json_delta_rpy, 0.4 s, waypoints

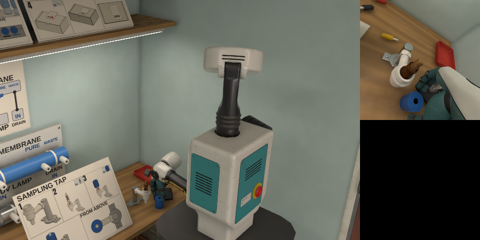R 498 -292 840, -12 2 -99, 93 -34 -12, 53, tips 14 13 124, 24 80 125, 6 81 125, -10 43 59, -22 41 53. Base. Camera -558 873 1902, 58 -71 -40, -77 -64 3

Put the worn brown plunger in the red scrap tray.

{"arm": {"position": {"x": -0.5, "y": -0.4, "z": 30.9}, "rotation": {"roll": 0.0, "pitch": 0.1, "yaw": 0.0}, "grip": 0.57, "thumb": {"thumb_x": 1.0, "thumb_y": -0.8, "thumb_z": 0.0}, "index": {"index_x": 0.0, "index_y": 0.8, "index_z": 0.0}, "middle": {"middle_x": 0.0, "middle_y": 0.8, "middle_z": 0.0}, "ring": {"ring_x": 0.0, "ring_y": -2.9, "ring_z": 5.6}, "little": {"little_x": 1.1, "little_y": -2.2, "little_z": 5.4}}, "base": {"forward": 0.1, "left": 0.1, "turn_left": 0.0}}
